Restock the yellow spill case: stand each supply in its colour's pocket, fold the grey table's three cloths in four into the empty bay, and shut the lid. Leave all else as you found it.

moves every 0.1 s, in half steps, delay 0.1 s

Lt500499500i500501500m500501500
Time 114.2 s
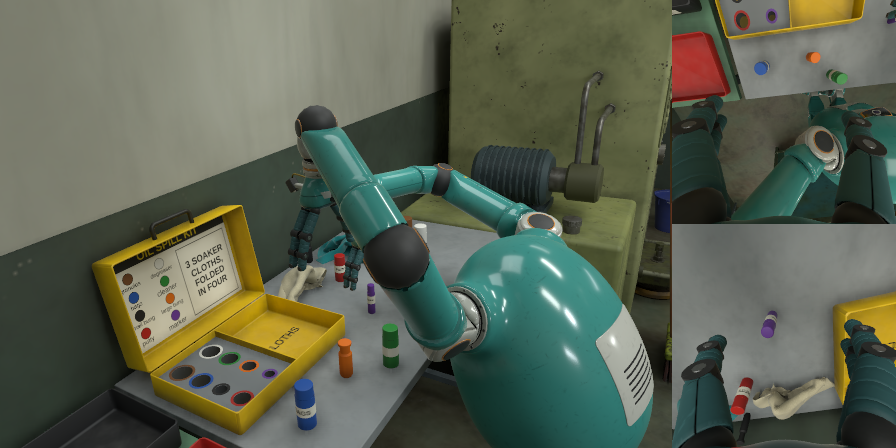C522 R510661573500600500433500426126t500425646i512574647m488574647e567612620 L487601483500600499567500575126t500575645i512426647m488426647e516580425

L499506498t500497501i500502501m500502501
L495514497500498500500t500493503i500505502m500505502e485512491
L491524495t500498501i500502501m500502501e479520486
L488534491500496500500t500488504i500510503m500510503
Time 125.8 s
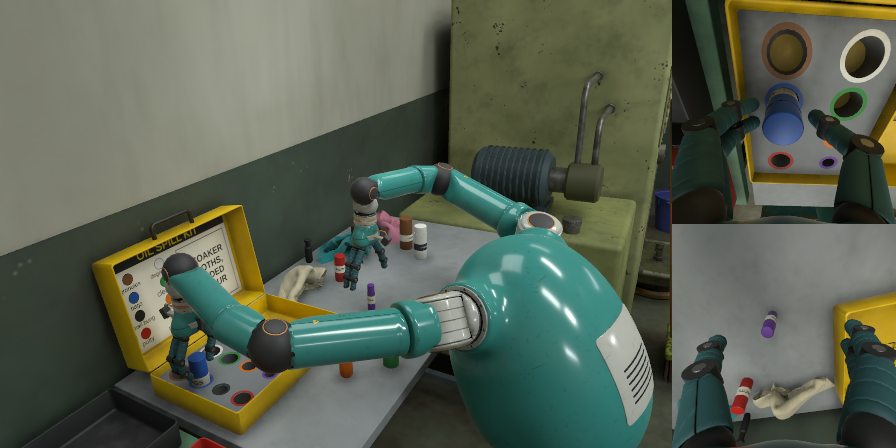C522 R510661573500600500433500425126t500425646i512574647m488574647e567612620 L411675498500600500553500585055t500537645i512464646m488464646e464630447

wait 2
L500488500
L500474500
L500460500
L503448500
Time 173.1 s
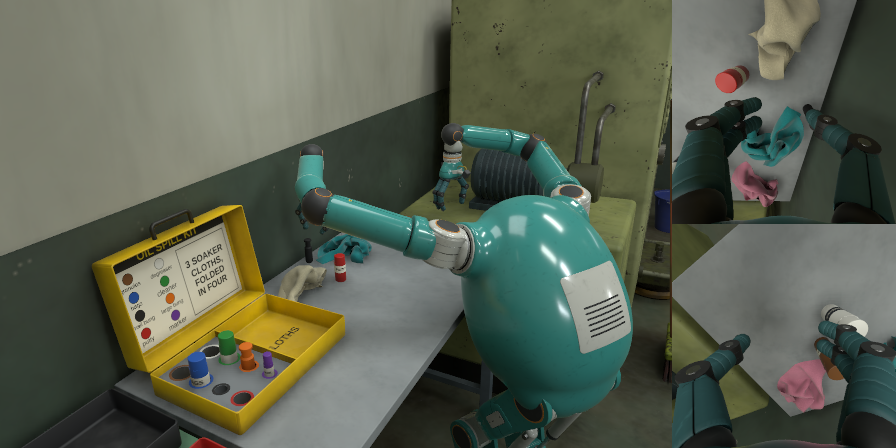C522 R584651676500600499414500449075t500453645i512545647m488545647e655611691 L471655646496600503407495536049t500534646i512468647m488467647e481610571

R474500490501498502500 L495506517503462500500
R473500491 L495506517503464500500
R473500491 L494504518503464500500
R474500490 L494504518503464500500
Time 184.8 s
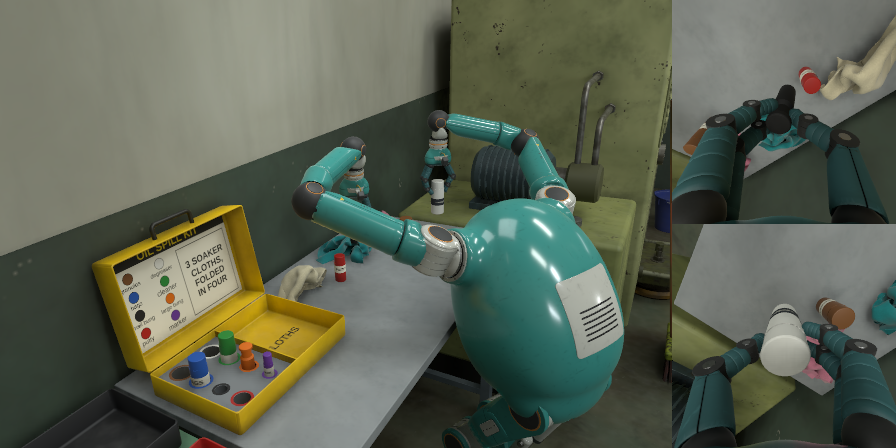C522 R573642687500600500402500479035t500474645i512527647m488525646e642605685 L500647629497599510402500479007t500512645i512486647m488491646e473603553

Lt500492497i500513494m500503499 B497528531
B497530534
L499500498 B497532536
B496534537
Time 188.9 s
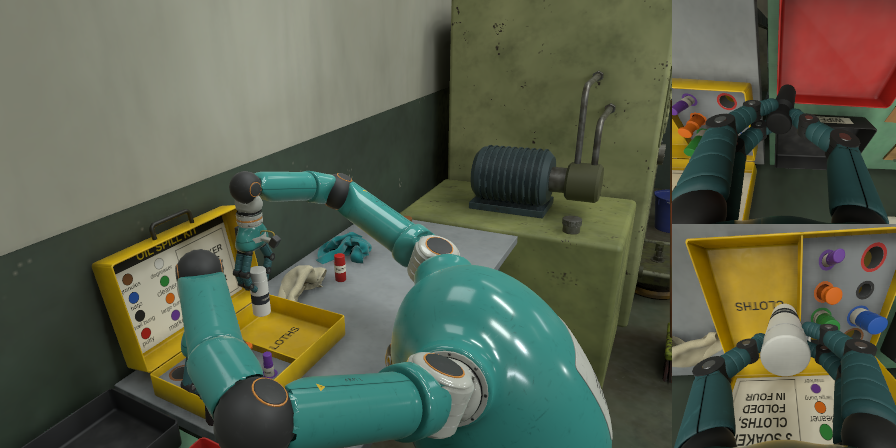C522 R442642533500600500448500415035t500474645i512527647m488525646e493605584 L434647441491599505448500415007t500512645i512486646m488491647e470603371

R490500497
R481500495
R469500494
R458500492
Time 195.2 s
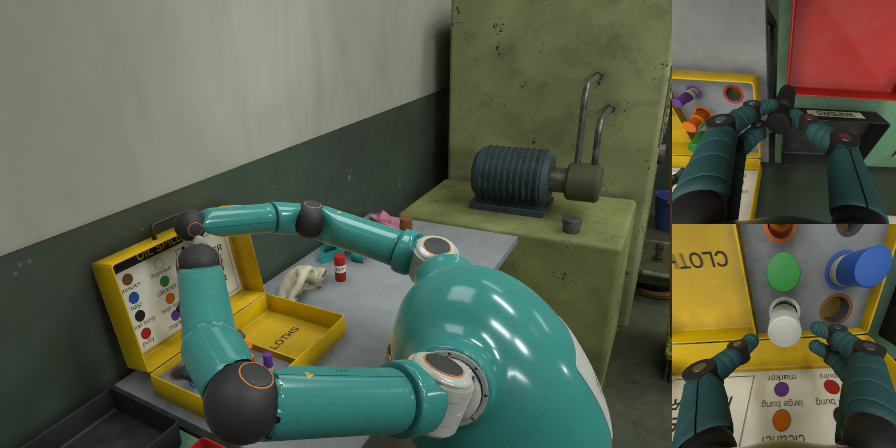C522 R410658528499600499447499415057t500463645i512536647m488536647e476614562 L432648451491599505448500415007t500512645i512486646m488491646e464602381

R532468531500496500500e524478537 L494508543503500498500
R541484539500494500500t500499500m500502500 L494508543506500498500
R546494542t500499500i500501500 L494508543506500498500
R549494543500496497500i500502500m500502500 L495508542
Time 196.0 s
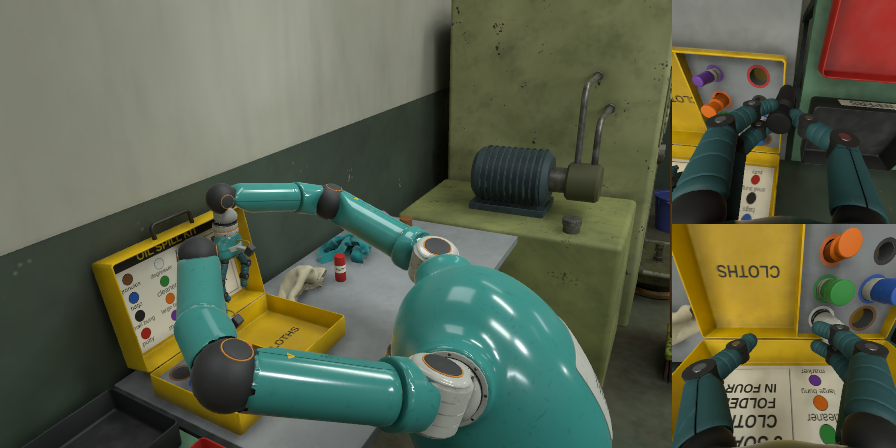C522 R428651544499600499453499412061t500460646i512539647m488538647e491611585 L429652470495599511448507415007t500512645i512486646m488491646e457604395

R546494542500496497500e545496541 L494508541503500498500
R547494540499496498500t500499500i500502500m500502500e545492538 L495508542505500496500e492500535
R545494541500494500500 L495510542505500496500m500502500
R546496542502494499500t500499500 L494512541506500498500
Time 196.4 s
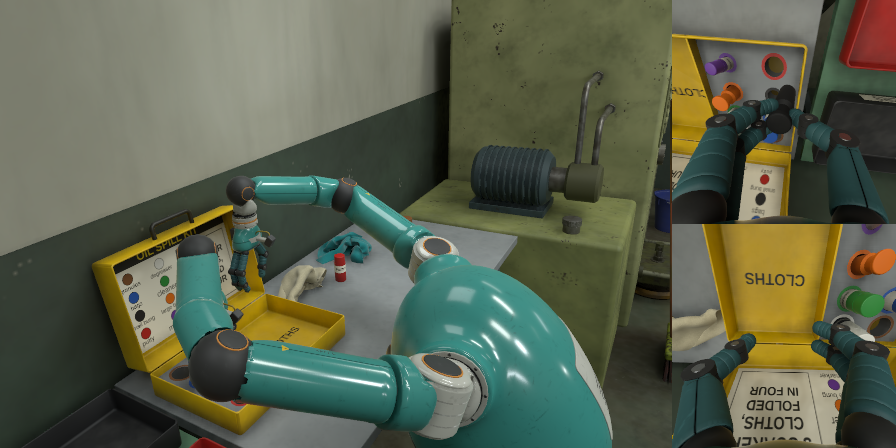C522 R438650553499600499456499410064t500459646i512540647m488540647e501610593 L428654480497599514448511415007t500512645i512486646m488491646e454605403

R546496542502496499500t500499500 L491520537
R546496542500496500500t500498500i500501500m500501500 L489524531502500499500
R546496542499496498500 L489532524502500499500
R545496541500494497500i500501500m500501500 L488536517
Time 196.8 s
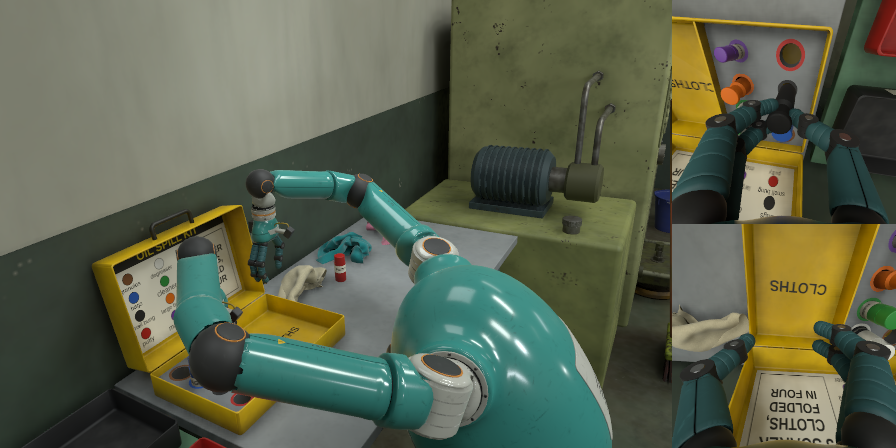C522 R449649563499600500459499409066t500458646i512541647m488541647e512611601 L426658487499599516448513415007t500512645i512486646m488491647e452608409

R540494535i500501500m500501500 L489534509
R532496528500498500500 L491528505
R525498521500498500500 L495522504
R514498514 L497514502
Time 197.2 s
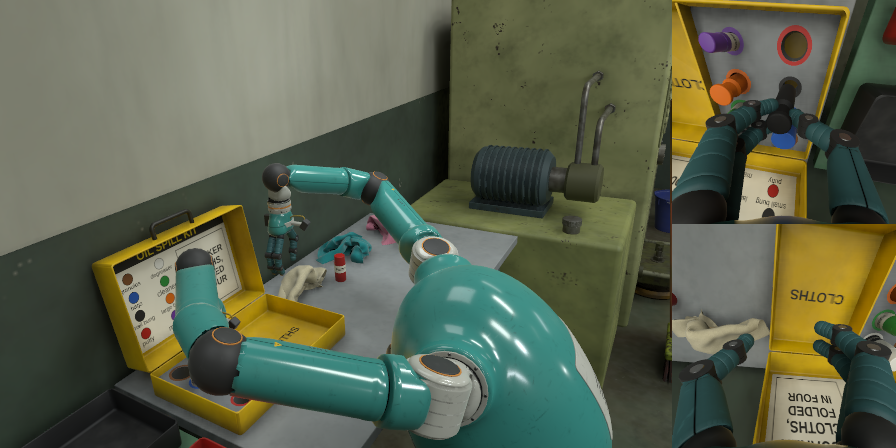C522 R457648570500600500462500408067t500457646i512541647m488541647e521611604 L424665489499599516448514415007t500512645i512486646m488491647e451611410

R506500508
hold
L500500500
hold
hold
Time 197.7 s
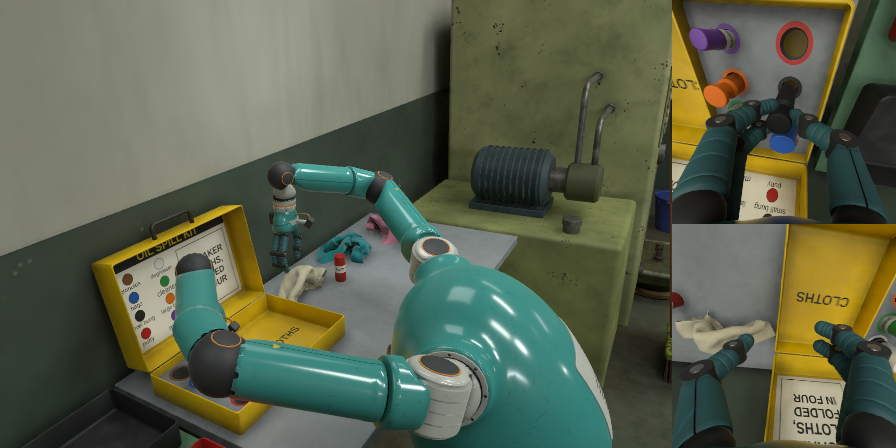C522 R458648572500600500462500407067t500457646i512541647m488541647e522611605 L423667490499599517448514416007t500512645i512486646m488491647e451612410

hold
hold
R500500500500498500500
L498498501
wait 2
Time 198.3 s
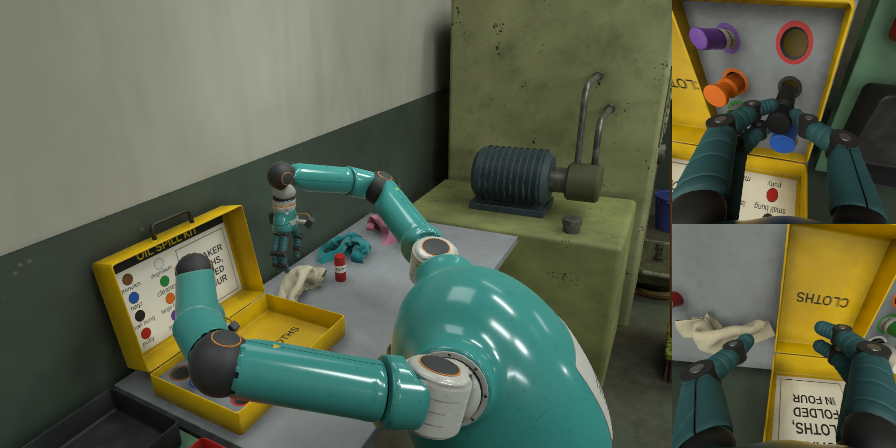C522 R458648572500600500463500407067t500457646i512541647m488541647e522611605 L423666490499599517448514416007t500512645i512486646m488491647e451612410

hold
L502502499
L502506499
L500510497
L499514496501500502500
L500518497
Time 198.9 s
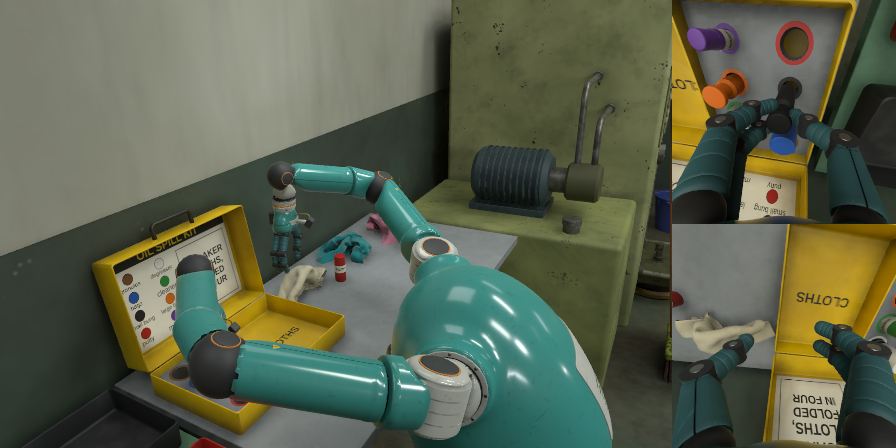C522 R458648572500600500463500407067t500457646i512541647m488541647e522611605 L423668489499599517448514416007t500512645i512486646m488491647e451613409

L500520500
L500520500
L500518500
L500518500
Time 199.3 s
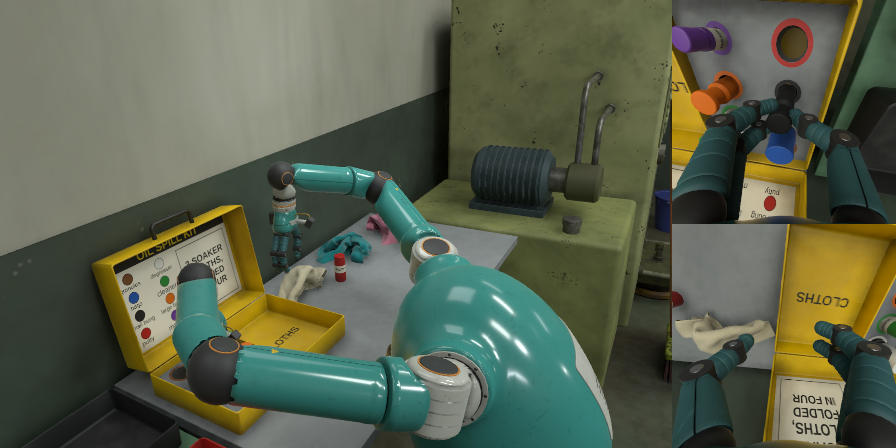C522 R458648572500600500463500407067t500457646i512541647m488541647e522611605 L423672489498599517448514416007t500512645i512486646m488491647e450615409

L500518500
L500516500
L500514500
L500510500
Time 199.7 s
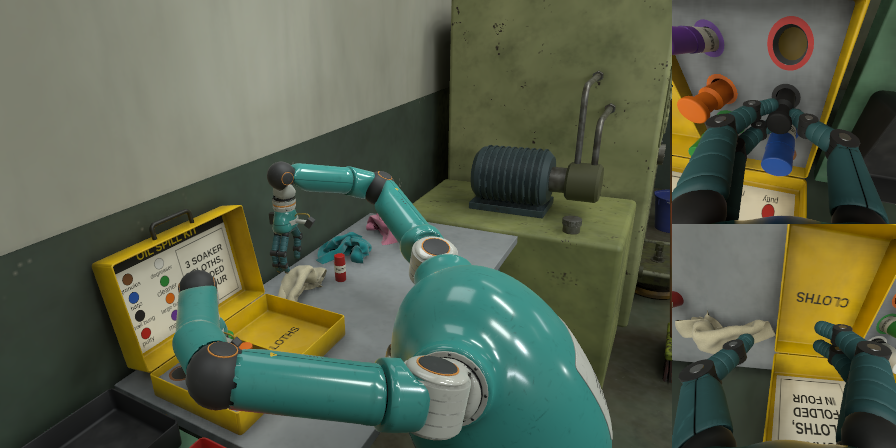C522 R458648572500600500463500407067t500457646i512541647m488541647e522611605 L423676489498598517448514416007t500512645i512486646m488491647e450616409

L500506500
hold
hold
hold
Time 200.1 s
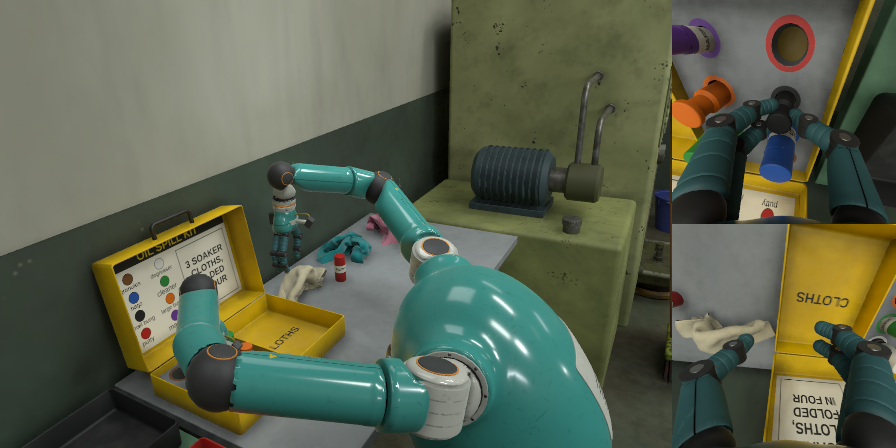C522 R458648572500600500463500407067t500457646i512541647m488541647e522611605 L423677489498599517448514416007t500512645i512486646m488491647e450617409

Lt500496499i500506498m500501500
Lt500501500i500501500m500501500
Lt500501500i500498500m500498500
Lt500503500i500497500m500497500
Lt500503500i500496500m500495500
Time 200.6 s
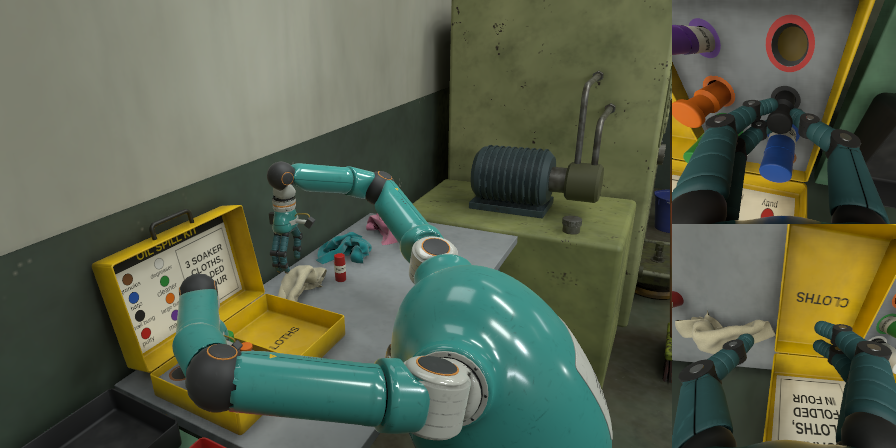C522 R458648572500600500463500407067t500457646i512541647m488541647e522611605 L423677489498598517448514416011t500515646i512484647m488490647e450617409

Lt500508500i500492500m500488500
Lt500513500i500487500m500483500
Li500491500
Lm500492500
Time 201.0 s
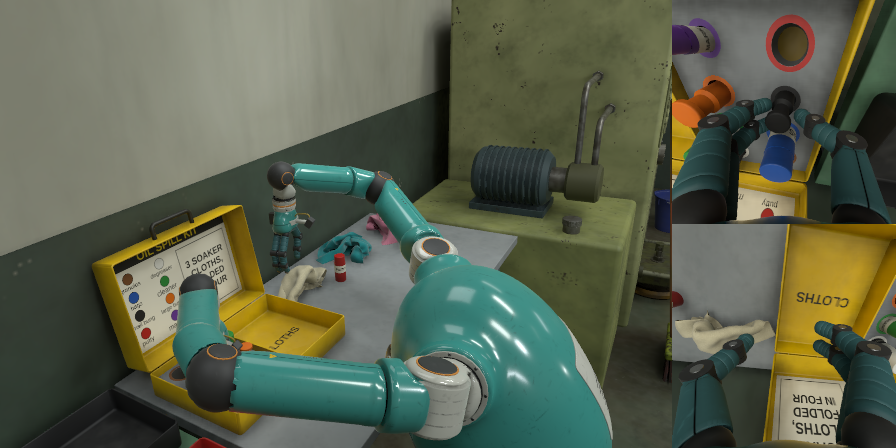C522 R458648572500600500463500407067t500457646i512541647m488541647e522611605 L423677489498598517448514416032t500525646i512474647m488477647e450617409

Li500499500
hold
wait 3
R495500491500502500500 L500490500
R491500482 L500476500
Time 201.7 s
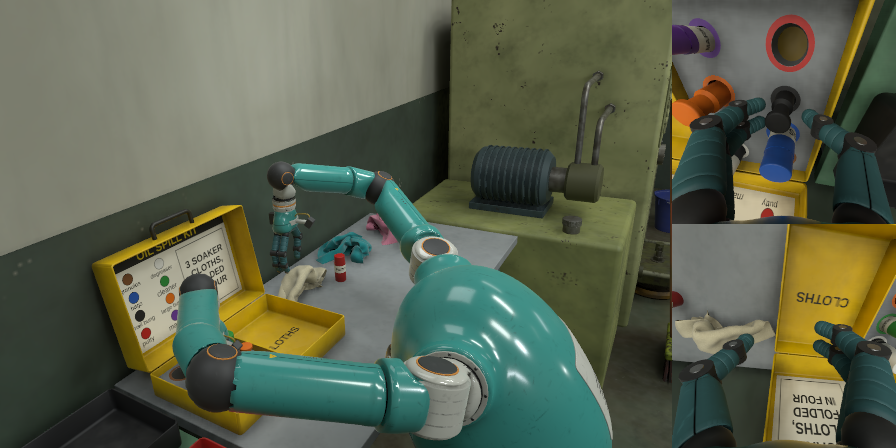C522 R458648571500600500463500407067t500457646i512541647m488541647e521611604 L423677489498599517448514416040t500529646i512472647m488472647e450616409

R485500471500502500500 L500460500
R480502462500504500500i500501500m500501500 L500450500
R474502454500504500500e464490480 L500440497
R470502450500504500500 L500434490t500502500i500499500m500498500
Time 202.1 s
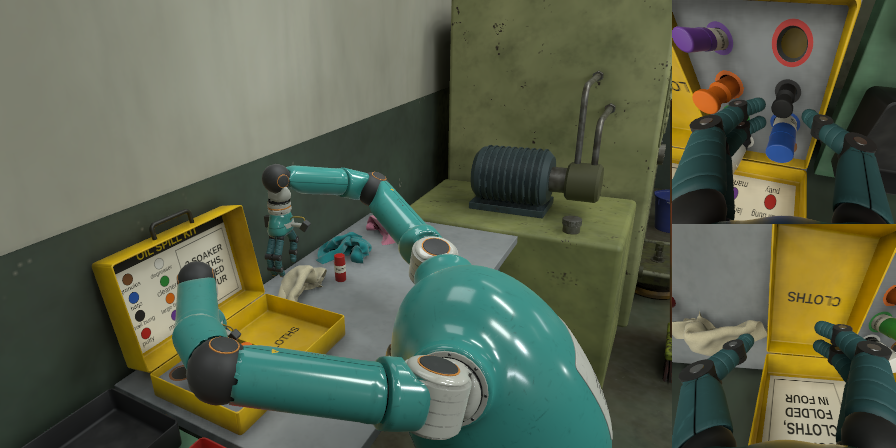C522 R454648564500600500460500408067t500457646i512542647m488542646e514610601 L423668489498598517448514416040t500529646i512472647m488472647e451612409

R471502447500504500500 L500446467497502500500
R471504447500504500500 L498464446494504499500t500503500i500497500m500497500
R469504445500504500500 L496478434492504499500
R471502447500504500500t500499500i500501500m500501500 L495488430493504501500t500503500i500496500m500497500e514488453
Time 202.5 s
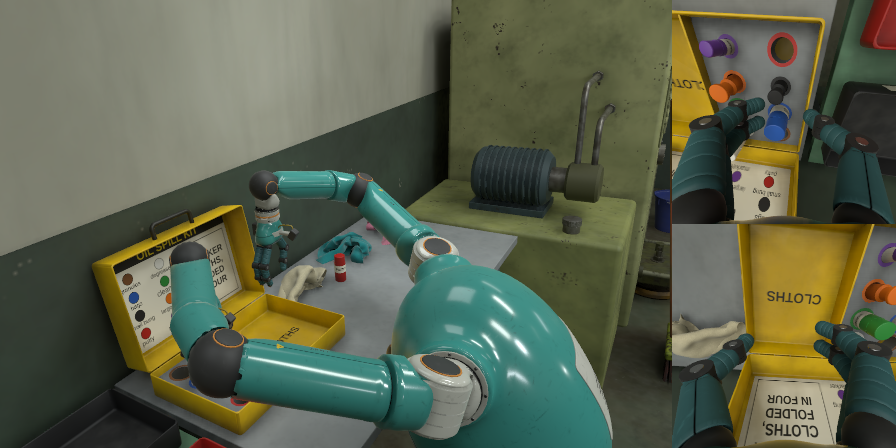C522 R448649552500600500457500409068t500457646i512542647m488542646e504610595 L423657480498599515447511416044t500531646i512470647m488470647e453608402

R471502447500504500500 L495494430494504499500e516488452
R471504447500504500500 L496494427493504498500t500503500i500497500m500497500e516494452
R471504447500504503500 L497494428492506499500
R471504447500506503500 L495496430493504501500t500503500i500497500m500497500
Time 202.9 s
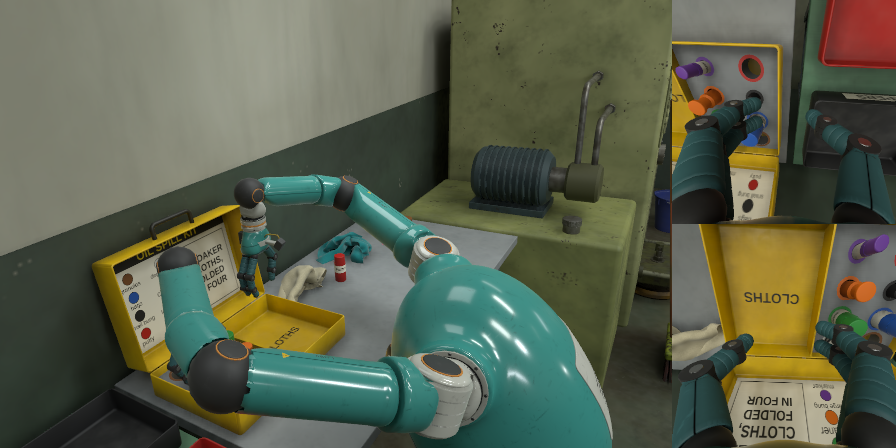C522 R441650541501600500455501411069t500457646i512542647m488542646e495609587 L422655464499600510444508418050t500534646i512467647m488467647e457606392

R471502447500506500500 L495494430494504499500t500503500
R472502445500504500500t500499500i500501500m500501500 L496492427493504498500t500504500i500496500m500496500
R474502444500508500500 L495494430492504499500
R475502446500512500500t500499500e472490455 L497494431493504501500t500503500i500497500m500497500
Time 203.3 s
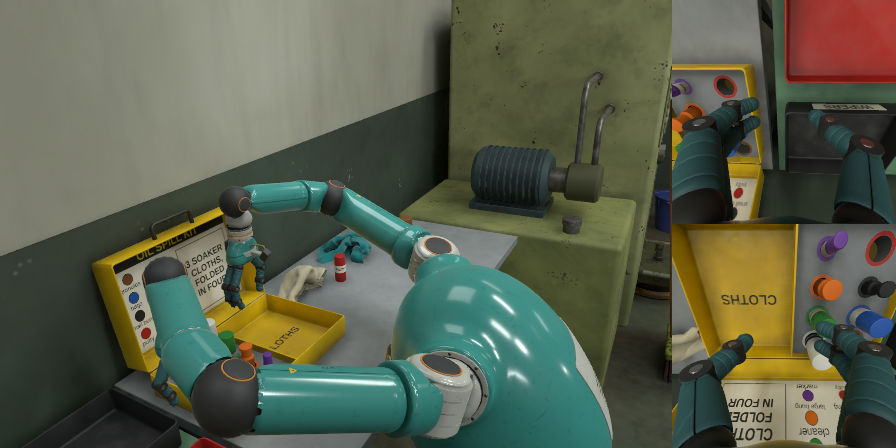C522 R435650528500600500451500413070t500456646i512543647m488543646e486609577 L421654448500600505441504419057t500538646i512464647m488464647e461607382

R480502452498514501500m500501500e479492463 L496494440494504499500
R487498462498514501500 L497494451m500498500
R490500475500510500500 L498496466497502500500i500499500
R495502484500508500500 L500498477497502500500
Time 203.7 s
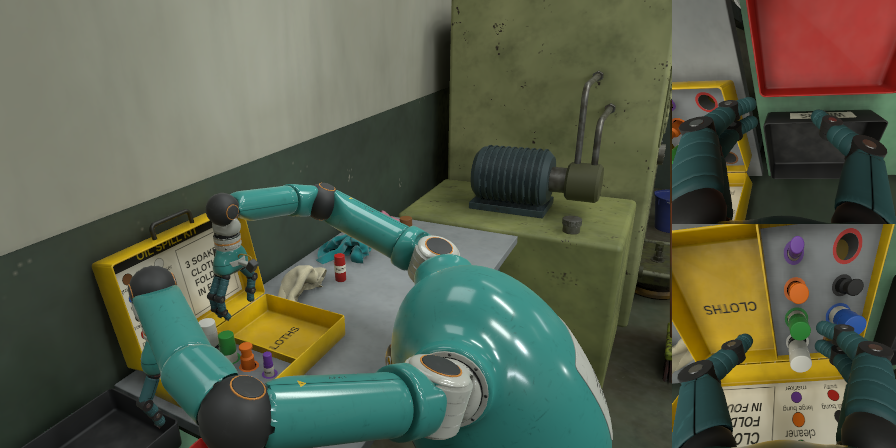C522 R431650519500600500442500418071t500456646i512543647m488543646e482608570 L420653436500600502439501420061t500540646i512462647m488462647e465607376

R498500491 L499500488
hold
hold
hold
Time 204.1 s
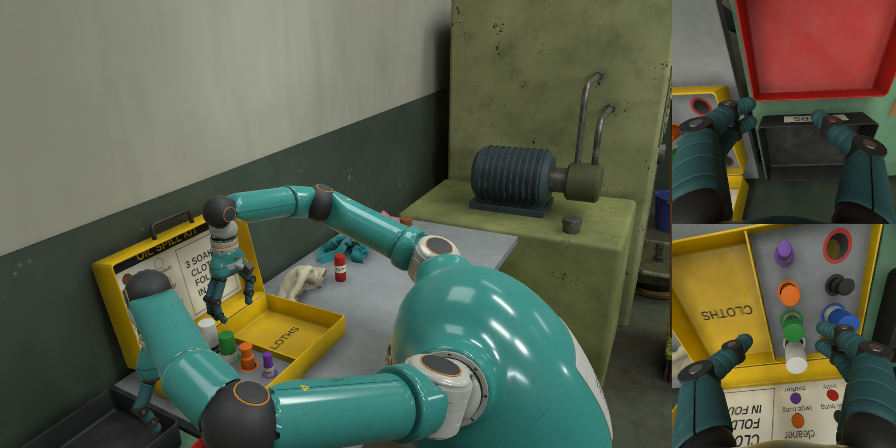C522 R430650517500600500440500420071t500456646i512543647m488543646e482608569 L420653434500600501439500421061t500540646i512461647m488461647e465607375

hold
B500497498
B500494495
B500491492
B499489490
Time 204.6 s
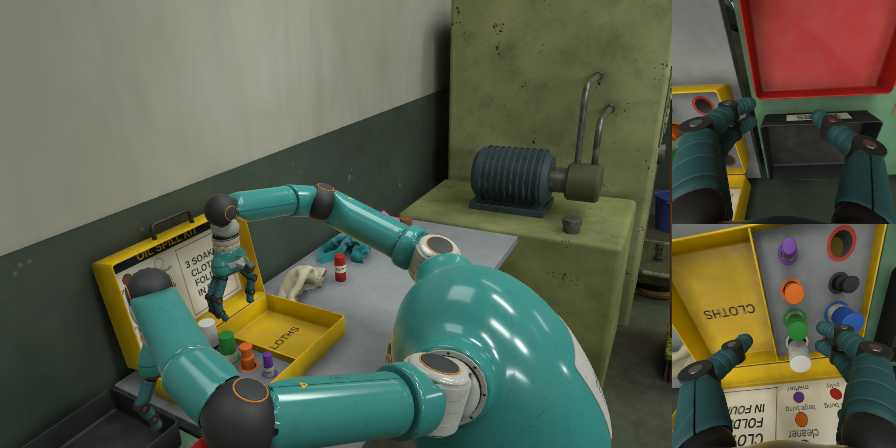C522 R431650521500600500439500421071t500456646i512543647m488544646e483608573 L420653438500600501438501422061t500540646i512461647m488461647e464607379

B499486488
R500500500 B499483486
B499481484
B499478482
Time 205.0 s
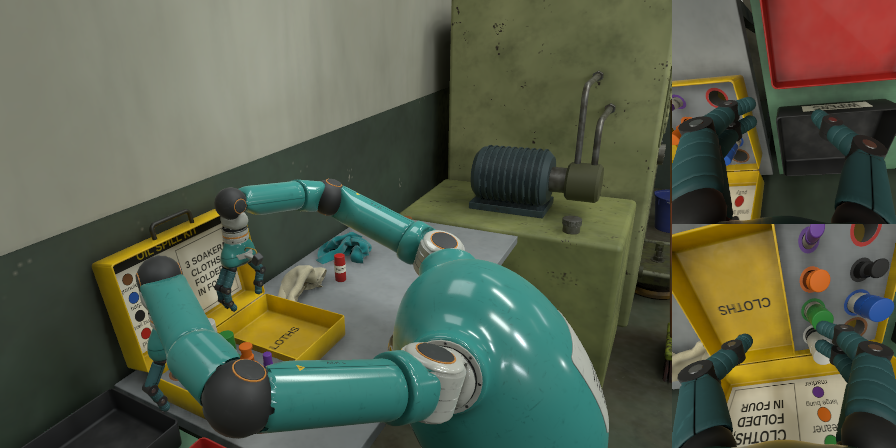C522 R436650535500600500435500424071t500456646i512543647m488544646e489608583 L421653453500600501434501425061t500540646i512461647m488461647e462607390

R500500500 B499476479
B499474477
B499472476
B498469474
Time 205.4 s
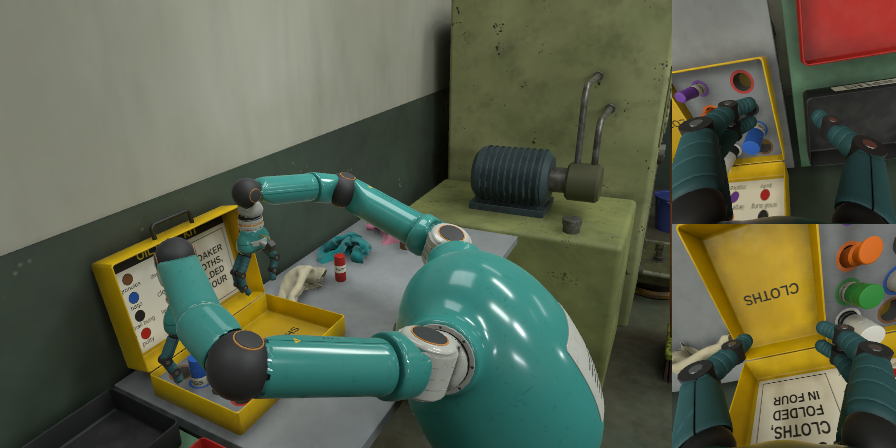C522 R442650553500600500431500428071t500456646i512543647m488544646e500608598 L422653471500600501429501429061t500540646i512461647m488461647e459607408

B498468473
L501498502498500501500 B498467472
B498465470
B498463469
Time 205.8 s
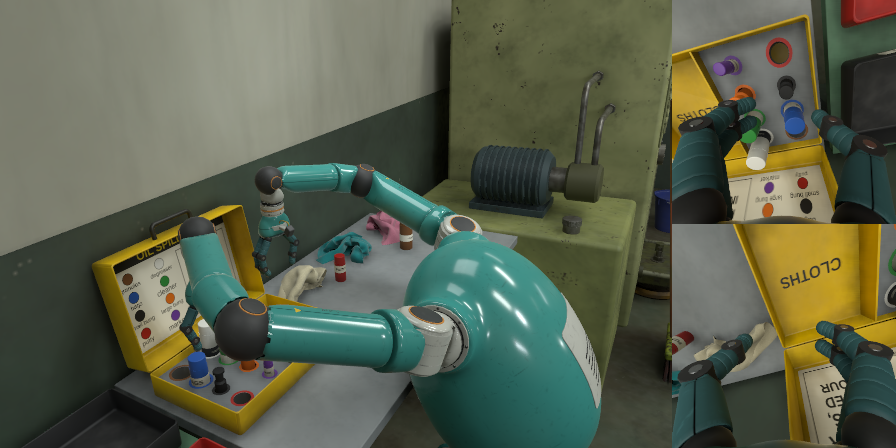C522 R455650580500600500424500435071t500456646i512543647m488544646e515608617 L427653501500600500423500437061t500540646i512461647m488461647e458607431

B498462468
B498462468
L502500499 B497462467
B497462467
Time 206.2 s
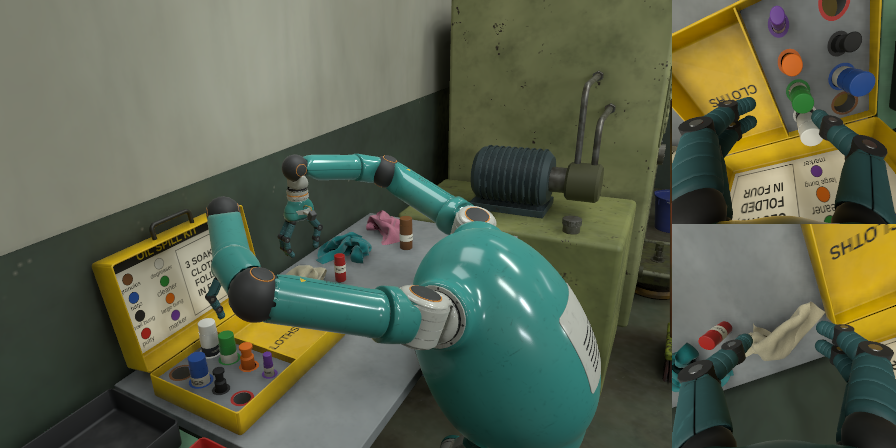C522 R469650604500600500418500442071t500456646i512543647m488544646e534608638 L434653527500600500417500444061t500540646i512461647m488461647e458607458

B498461467
B498461467
B497461467
B497462468
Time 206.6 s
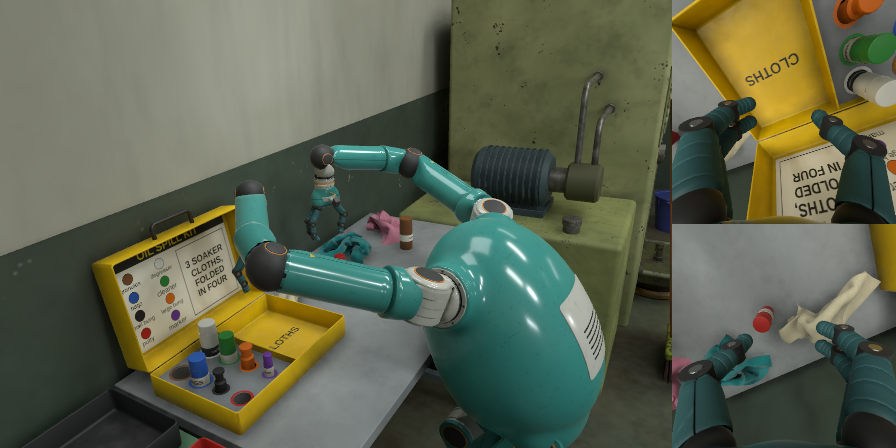C522 R487650629500600500413500451071t500456646i512543647m488544646e555608656 L444653557500600500412500452061t500540646i512461647m488461647e462607485

B498463468
B498463468
B498464470
B498466471
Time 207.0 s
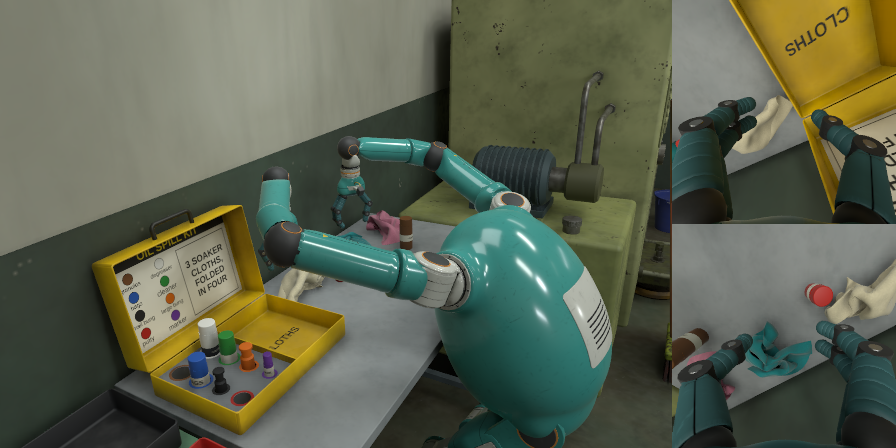C522 R507650651500600500409500460071t500456646i512543647m488544646e577608671 L457653583500600500408500461061t500540646i512461647m488461647e468607510

B498468472
B498469474
B499471476
B499473477
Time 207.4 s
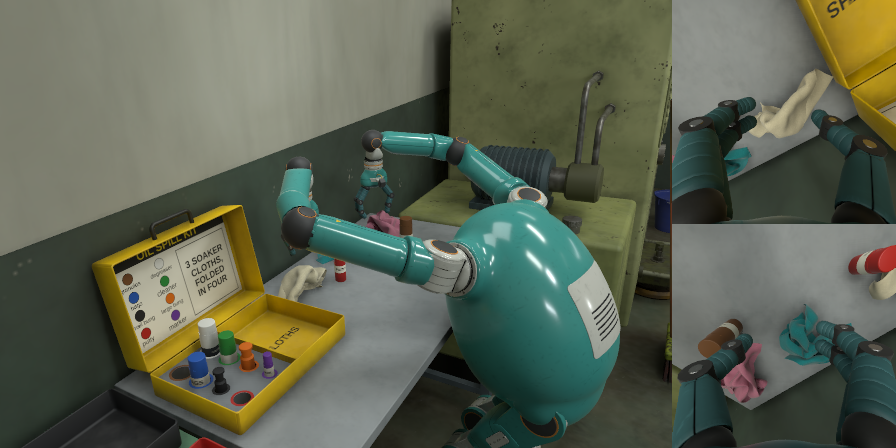C522 R525650668500600500406500467071t500456646i512543647m488544646e597608683 L470653604500600500405500469061t500540646i512461647m488461647e475607531

B499475479
B499478481
B499480483
B499482484
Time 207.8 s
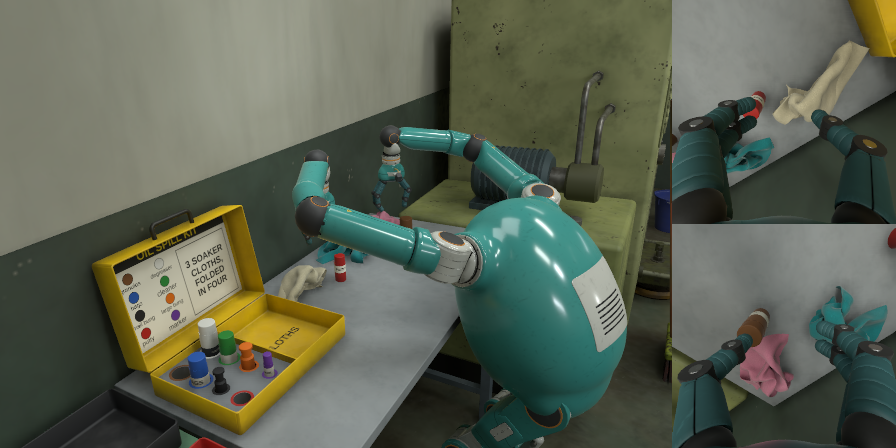C522 R540650679500600500404500473071t500456646i512543647m488544646e612608690 L481653619500600500403500474061t500540646i512461647m488461647e481607546

B499485487
L500500500 B499488490
B500491492
B500493494
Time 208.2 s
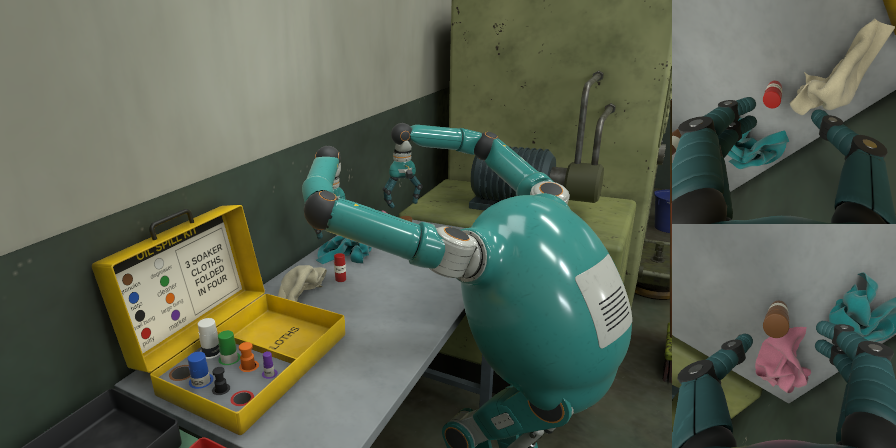C522 R548650685500600500403500476071t500456646i512543647m488544646e621608693 L487653627500600500403500478061t500540646i512461647m488461647e484607554

hold
hold
hold
hold
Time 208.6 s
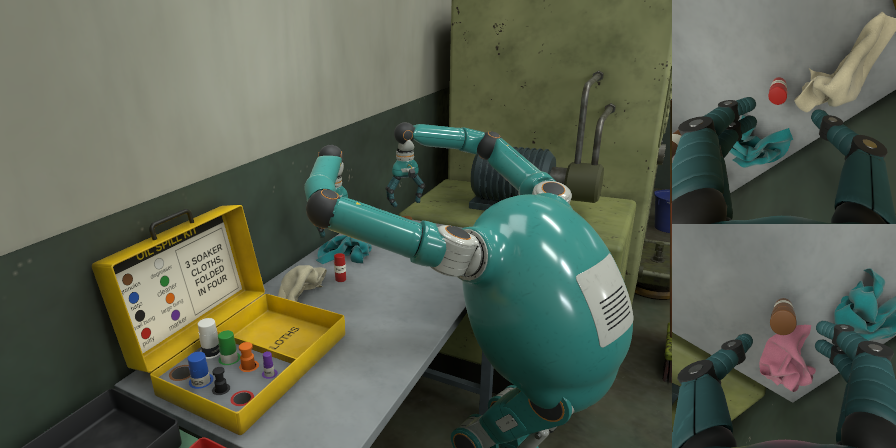C522 R549650686500600500403500477071t500456646i512543647m488544646e622608694 L488653628500600500402500478061t500540646i512461647m488461647e485607555

hold
hold
hold
hold
R501506502 L501506502
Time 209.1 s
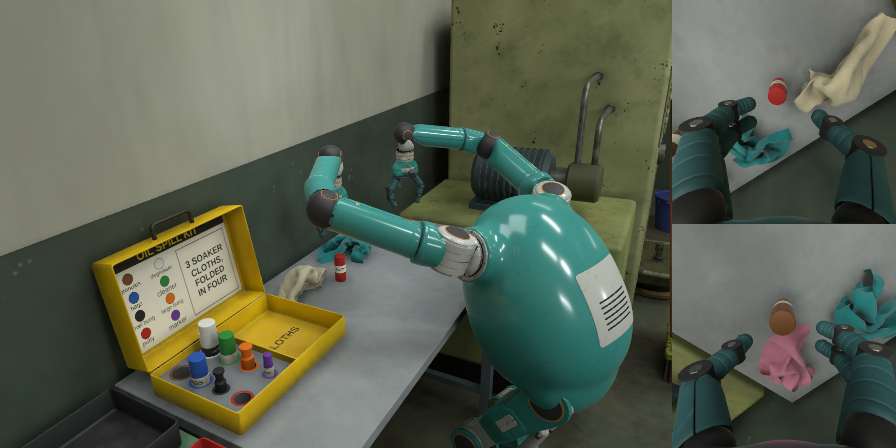C522 R549650686500600500403500477071t500456646i512543647m488544646e622608694 L488653628500600500402500478061t500540646i512461647m488461647e485607555

R501514504t500501500i500499500m500499500 L502514503t500499500i500501500m500501500
R502524506 L504522505
R502530506t500500499i500499500 L505528506
R503536508t500504500i500497500m500496500 L505534506t500496500i500503500m500503500
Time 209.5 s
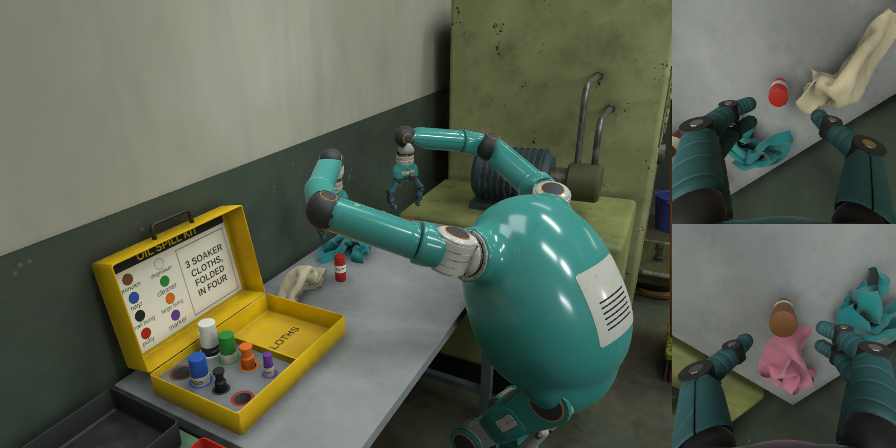C522 R549655687500600500403500477070t500456645i512543647m488543646e623610695 L489657629500600500402500478060t500539646i512462647m488462647e485609556

R502540509t500502500i500498500m500497500 L506538508t500499500i500501500m500501500
R501544504t500505500i500496500m500496500 L505542506t500496499i500504499m500504499
R501542502t500501500i500499500m500499500 L504542505t500499500i500501500m500501500
R500544500i500499500 L501542502t500496500i500503500m500503500
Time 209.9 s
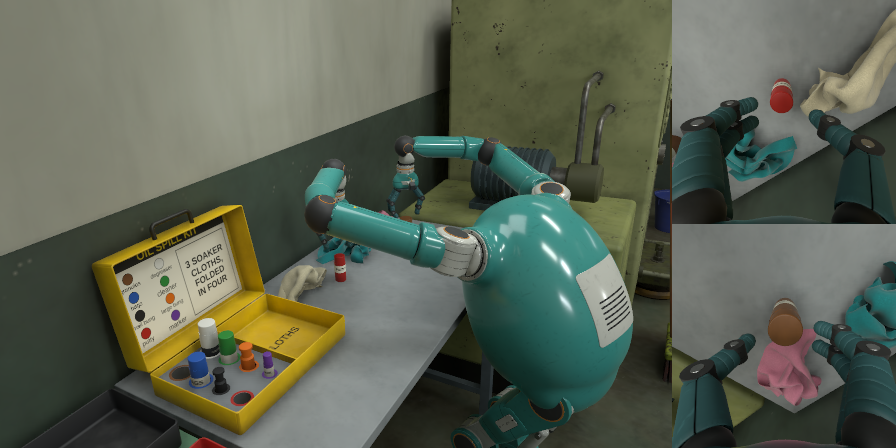C522 R550664688500600500403500477063t500460645i512540647m488539646e624615697 L490666631500600500402500478054t500536645i512465646m488464646e484612556

R500542500 L500538500t500500501i500500501m500501500
R500536500e502510503 L500536500i500501500
R500528500 L500528500t500501500m500501500
R500520500 L500520500
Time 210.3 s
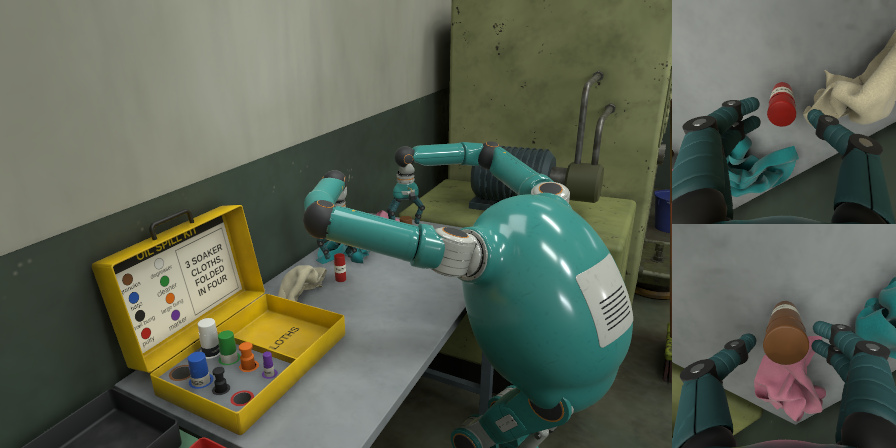C522 R550672688500600500403500476063t500460645i512540647m488540646e624618698 L490674631500600500402500478053t500536646i512466647m488466647e483615556

R500516500 L500514500
hold
R500502500 L500502500
hold
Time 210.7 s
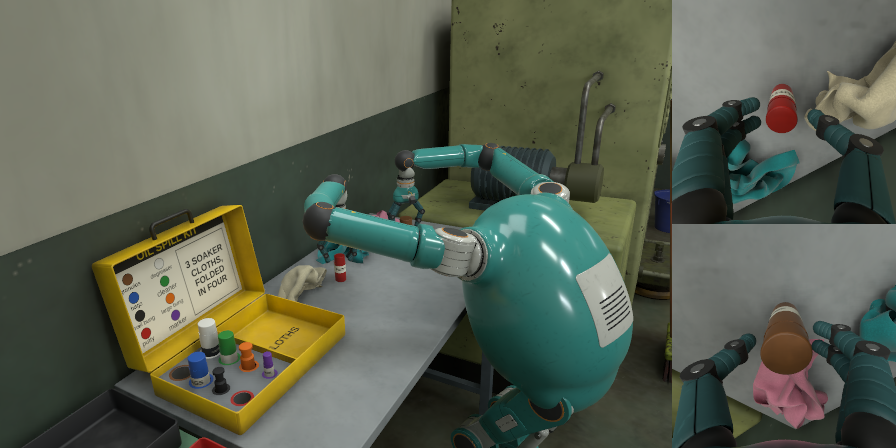C522 R550674688500600500403500476061t500461645i512539647m488539647e624619698 L490676631500600500402500478051t500535646i512467647m488467647e483615556

hold
Rt500505500i500495500m500495500 Lt500495500i500505500m500505500
hold
Rt500505500i500495500m500495500 Lt500495500i500505500m500505500
Rt500505500i500495500m500495500 Lt500495500i500505500m500505500
Rt500505500i500495500m500495500 Lt500495500i500505500m500505500
Rt500505500i500495500m500495500 Lt500495500i500505500m500505500
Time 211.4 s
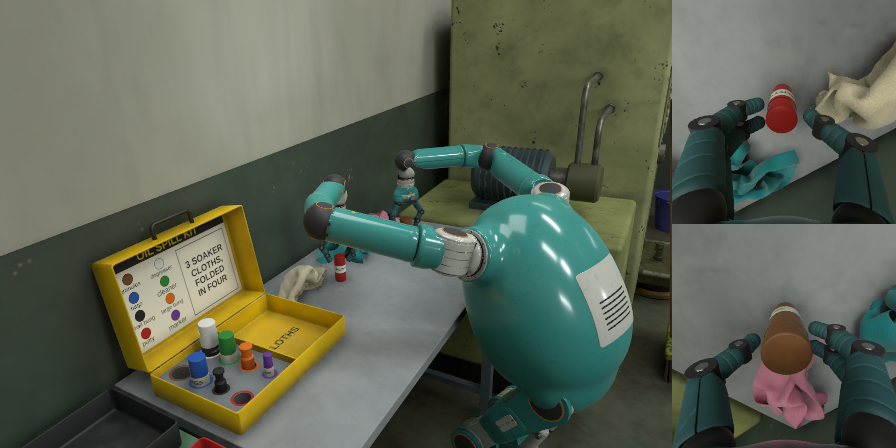C522 R550674688500600500403500476049t500467646i512532647m488532647e624619698 L490676631500600500402500478038t500528646i512473647m488473647e482615556

Rt500505500i500495500m500495500 Lt500495500i500505500m500505500
Rt500505500i500494500m500495500 Lt500495500i500505500m500505500
Rt500505500i500499500m500495500 Lt500495500i500505500m500505500
Rt500499500m500495500 Lt500499500i500505500m500501500
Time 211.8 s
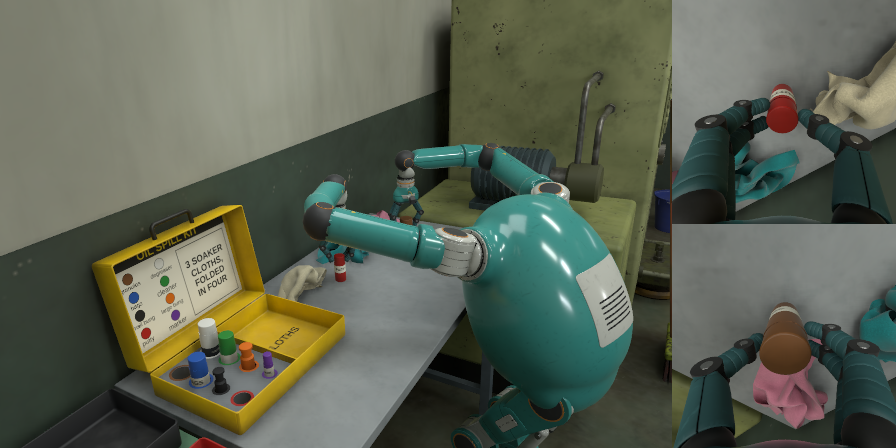C522 R550674688500600500403500477041t500471646i512530647m488528647e624619698 L490676631500600500402500478028t500523646i512478647m488478647e482615556

Rt500504499i500496499m500498499 Lt500496499i500502499m500503499
Rt500510497i500490498m500493498 Lt500490497i500506498m500508498
Rt500514496i500489497m500492498 Lt500484494i500510496m500511496
Lt500488495i500508497m500509497
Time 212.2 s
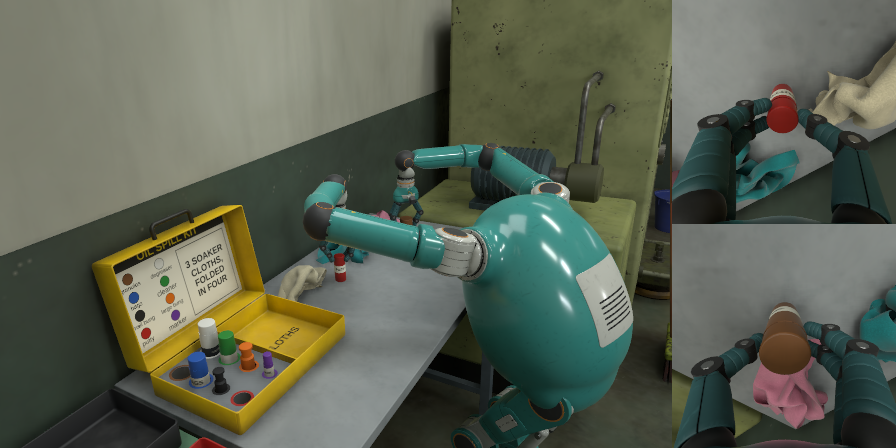C522 R550674688500600500403500477039t500472645i512529647m488526646e624619698 L490676631500600500402500478026t500521646i512479646m488478647e483615556

Lt500488496i500509497m500510497
hold
Ri500490498
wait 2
R500490500 L500488500
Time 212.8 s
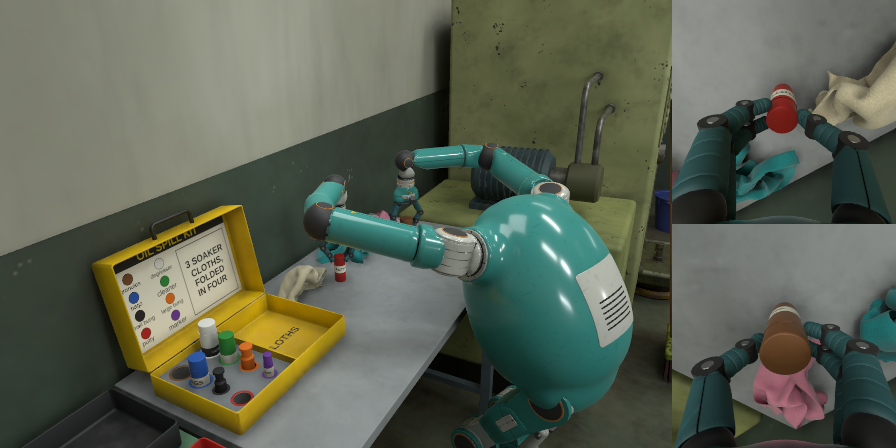C522 R550674688500600500403500477039t500472645i512529647m488526646e624619698 L490676631500600500402500478025t500521645i512479646m488478647e482615556

R500478500 L500476500
R500466500 L500464500
R500456500 L500452500
R501446502t500514496i500488497m500491497 L503440498t500487495i500510497m500511496
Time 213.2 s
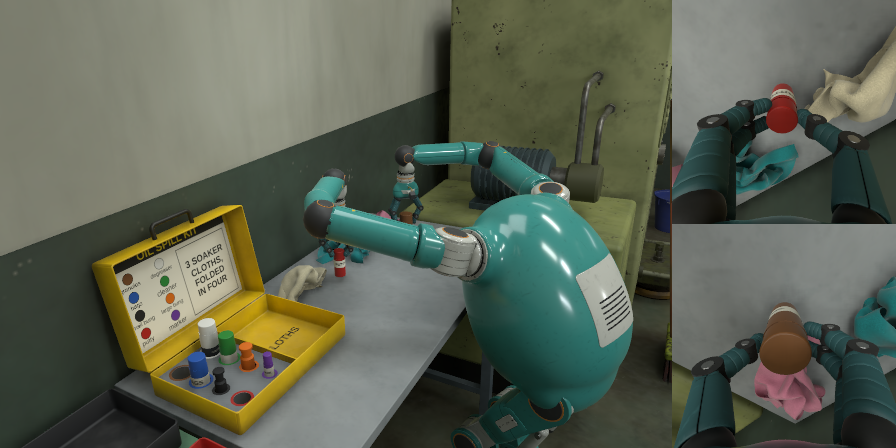C522 R550667689500600500403500477039t500472645i512529647m488526646e624616697 L490668631500600500402500478025t500521645i512479646m488478647e483613556

R501440502t500515496i500487497m500489497 L509436498t500485495i500512497m500513496
R505436503t500517495i500486497m500488497 L518436496t500484494i500513496m500514496e511468501
R509438508 L529440495
R513440513i500486496e507472492 L539448492
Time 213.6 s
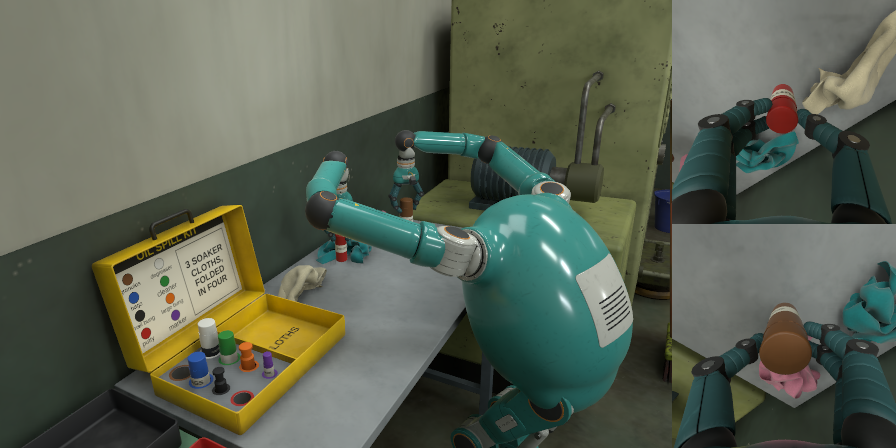C522 R551654690500600500403500477038t500473645i512529647m488526646e624611696 L494654630500600500402500478025t500521645i512479646m488479647e485607556

R514442517e508468491 L548458490
R512452516 L547468491
R513462513 L538474493
R510472510 L529482495
